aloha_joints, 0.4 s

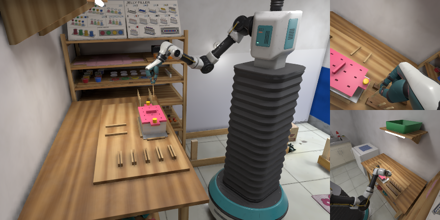R joints 20 34 99 23 -81 31, 527 -427 236, 7 13 -99, 91 -42 1, 0, tips 15 39 125, 18 51 126, 6 44 65, -10 41 57, -21 40 52. Torso joints 455. Base. Camera 1268 723 630, -54 -74 -39, -81 59 -2
[0.351, 0.587, 1.726, 0.407, -1.415, 0.544, 0.00, 0.015, 0.039, 0.125, 0.018, 0.051, 0.126, 0.006, 0.044, 0.065, -0.010, 0.041, 0.057, -0.021, 0.040, 0.052, 0.455, 0.000, 0.000, 0.000]

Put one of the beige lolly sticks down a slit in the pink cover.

[0.494, 0.221, 1.668, 0.035, -1.497, 0.508, 0.00, 0.016, 0.049, 0.122, 0.019, 0.042, 0.123, 0.006, 0.044, 0.063, -0.010, 0.041, 0.057, -0.021, 0.041, 0.051, 0.455, 0.000, 0.000, 0.000]
